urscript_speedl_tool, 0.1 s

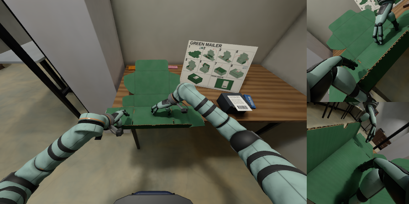R 47 485 354, -2 100 1, -100 -2 9, 81, tips 13 -6 103, 18 88 105, 4 90 105. L -145 458 275, 18 98 7, -13 9 -99, 81, tips 13 10 103, 18 -89 104, 4 -89 105. Base. Head 0 34. Camera 1278, 0 73 68, 100 0 0

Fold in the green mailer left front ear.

speedl(in_tool([0.000, 0.000, 0.000, 0.00, 0.00, 0.00]), a=5) # right
rq_move(43) # right
set_thumb([0.000, 0.000, 0.000]) # right
set_index([0.000, 0.000, 0.000]) # right
set_middle([0.000, 0.000, 0.000]) # right
speedl(in_tool([-0.053, -0.092, -0.015, -0.03, 0.19, -0.21]), a=5) # left
rq_move(0) # left
set_thumb([0.000, 0.000, 0.000]) # left
set_index([0.000, 0.000, 0.000]) # left
set_middle([0.000, 0.000, 0.000]) # left
set_base([0.000, 0.000, 0.00])
set_head([0.00, 0.00])
